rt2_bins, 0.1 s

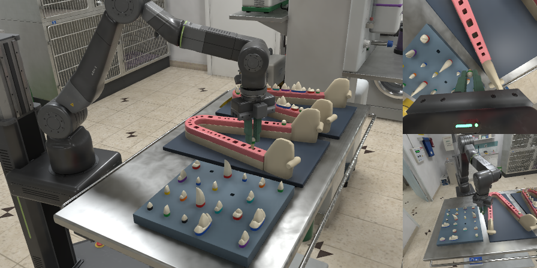R 667 49 993, 0 0 -100, 69 72 0, 14. Base. Camera 907 -880 1494, -35 82 -45, 93 37 -5

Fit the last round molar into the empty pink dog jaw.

0 129 139 126 128 128 148 255 128 128 128
